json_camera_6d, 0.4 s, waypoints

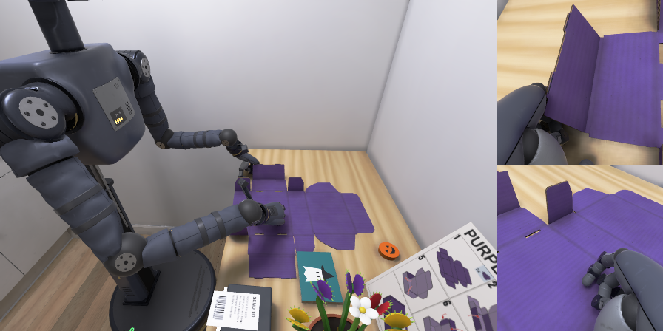R 69 186 861, -13 47 87, 93 -24 26, 41, tips 15 8 117, 15 86 118, 6 44 74, -10 40 66, -21 39 59. L 7 61 1057, -3 95 32, -84 14 -52, 28, tips 16 -17 107, 16 -76 108, 6 -44 75, -10 -40 66, -21 -39 60. Base. Camera 660, -4 -82 -57
{"right": {"position": [0.069, 0.186, 0.861], "rotation": [-0.333, -0.849, 0.410, 0.935, -0.239, 0.263], "gripper": 0.041, "thumb": [0.015, 0.008, 0.117], "index": [0.015, 0.086, 0.118], "middle": [0.006, 0.044, 0.074], "ring": [-0.010, 0.040, 0.066], "little": [-0.021, 0.039, 0.059]}, "left": {"position": [0.007, 0.061, 1.057], "rotation": [0.534, 0.284, -0.796, -0.845, 0.143, -0.516], "gripper": 0.028, "thumb": [0.016, -0.017, 0.107], "index": [0.016, -0.076, 0.108], "middle": [0.006, -0.044, 0.075], "ring": [-0.010, -0.040, 0.066], "little": [-0.021, -0.039, 0.060]}, "base": [0.000, 0.000, 0.000]}

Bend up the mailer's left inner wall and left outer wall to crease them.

{"right": {"position": [0.069, 0.195, 0.867], "rotation": [-0.340, -0.846, 0.412, 0.933, -0.250, 0.258], "gripper": 0.039, "thumb": [0.006, 0.010, 0.118], "index": [0.015, 0.086, 0.118], "middle": [0.006, 0.044, 0.074], "ring": [-0.010, 0.041, 0.066], "little": [-0.021, 0.039, 0.059]}, "left": {"position": [0.007, 0.074, 1.046], "rotation": [0.533, 0.289, -0.795, -0.845, 0.134, -0.518], "gripper": 0.028, "thumb": [0.017, -0.017, 0.107], "index": [0.016, -0.076, 0.107], "middle": [0.006, -0.043, 0.075], "ring": [-0.010, -0.041, 0.066], "little": [-0.021, -0.039, 0.060]}, "base": [0.000, 0.000, 0.000]}
